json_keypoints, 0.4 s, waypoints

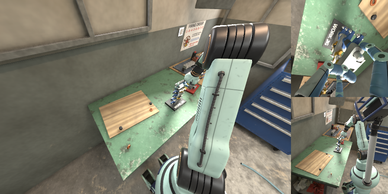R 310 -425 204, 23 0 -97, 97 0 23, 90, tips 0 28 100, 58 32 146, -57 32 147. Base. Head -37 47. Camera 38 162 709, 55 -42 -73, -61 -80 0
{"arm": {"points": [282.7, -424.8, 320.8, 256.8, -424.4, 191.4, 363.8, -424.6, 216.6], "thumb": [0.0, 27.9, 99.8], "index": [57.8, 31.8, 146.5], "middle": [-56.6, 32.1, 146.6]}, "base": [0.0, 0.0, 0.000], "head": [-0.652, 0.815]}

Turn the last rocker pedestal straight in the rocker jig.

{"arm": {"points": [282.7, -425.2, 320.3, 251.3, -424.3, 189.6, 369.0, -424.7, 217.3], "thumb": [0.0, 27.3, 99.9], "index": [65.5, 36.5, 146.7], "middle": [-65.7, 37.8, 147.0]}}
